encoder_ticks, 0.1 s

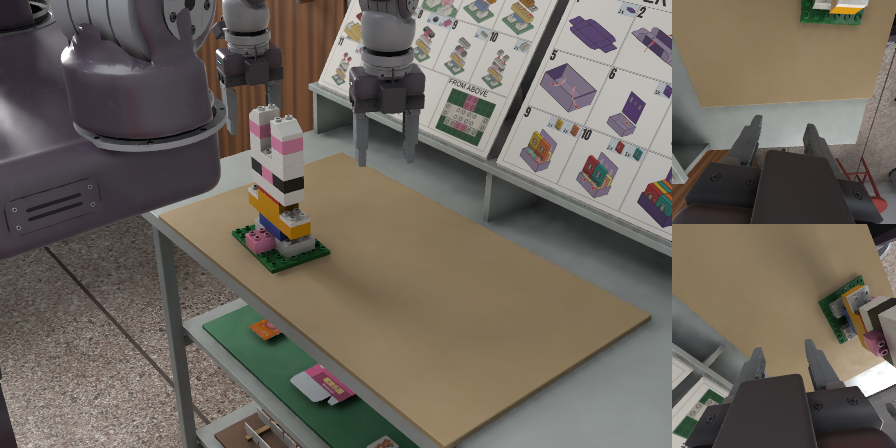R joints -22 42 41 61 0 35 141, 483 -21 147, 0 0 -100, -87 49 0, 57. L joints 10 38 45 77 0 20 -114, 441 257 116, 0 0 -100, -97 25 0, 60. Torso joints 829. Base. Camera -222 -811 639, 53 68 -50, 79 -62 -1
1802,2529,2519,2743,2050,2448,3650,57,2163,2480,2559,2923,2047,2279,748,60,829,0,0,2048

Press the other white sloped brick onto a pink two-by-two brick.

1802,2539,2519,2737,2049,2443,3654,57,2163,2481,2559,2923,2047,2279,747,60,829,0,0,2048
